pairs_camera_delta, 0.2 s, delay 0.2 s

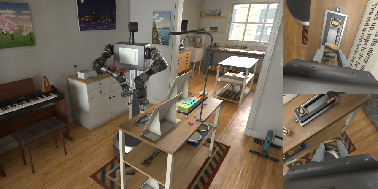R -125 85 1887, 25 97 -4, -84 20 -51, 41. L 15 139 1718, 12 84 52, 78 24 -57, 41. Base. Camera 893, 1 -93 -38

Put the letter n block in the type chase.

R: position x=+0 y=+0 z=+0 rotation rx=+0.0 ry=+0.0 rz=+0.0 grip=-10 | L: position x=+1 y=+53 z=+22 rotation rx=+0.0 ry=-0.8 rz=-0.1 grip=-10 | base forward=+0 left=+0 turn_left=+0.0
